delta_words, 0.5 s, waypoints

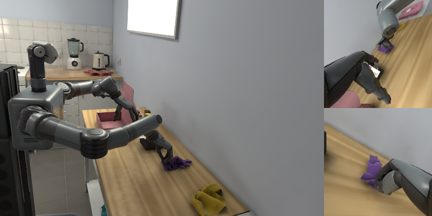R 62 633 1058, 4 100 0, 100 -4 7, 0, tips 16 45 120, 24 57 124, 6 56 123, -13 52 121. L -162 491 1189, 1 100 -1, -99 1 14, 96, tips 17 13 122, 29 -106 123, 6 -107 125, -18 -107 121. Base. Camera 1478, 3 32 95, 100 -9 0

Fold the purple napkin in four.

R up 39t504521489i499482493m500492497r500499500 L right 0 tipaway 0i500500500m500500500
